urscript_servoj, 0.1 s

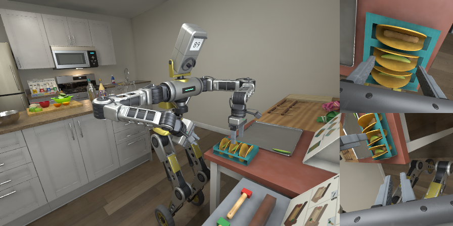R joints 88 86 -99 122 -52 55 -159, 334 -207 118, 2 74 -67, -2 -67 -74, 17. L joints 90 14 -93 90 -90 87 81, 433 2 86, 0 0 -100, 9 -100 0, 84. Torso joints 379. Base. Camera 785 -723 468, -74 61 -29, 65 76 -6
servoj([1.5341, 1.4938, -1.7350, 2.1375, -0.9024, 0.9598, -2.7780]) # right
rq_move(215) # right
servoj([1.5681, 0.2485, -1.6254, 1.5738, -1.5781, 1.5162, 1.4194]) # left
rq_move(60) # left
set_torso([0.379])
set_base([0.000, 0.000, 0.0000])

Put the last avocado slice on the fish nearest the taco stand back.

servoj([1.5735, 0.2878, -1.6198, 1.5154, -1.5707, 1.5234, 1.3399]) # left
rq_move(153) # left
set_base([0.000, 0.000, 0.0004])
